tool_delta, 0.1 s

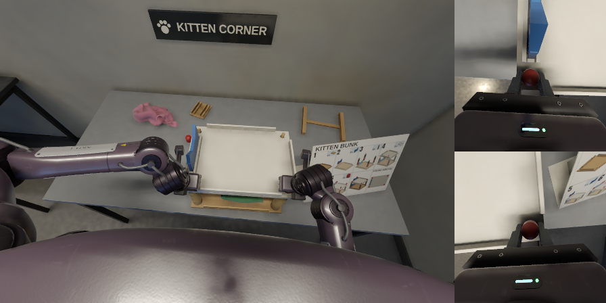R 222 633 236, 3 97 26, 100 0 -10, 32. L -137 628 258, 4 94 34, 99 0 -11, 33. Base. Camera 879, 0 85 52, 100 0 0

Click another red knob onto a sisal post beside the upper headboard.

R498500504500500500468 L500500500500500500467 B500500500
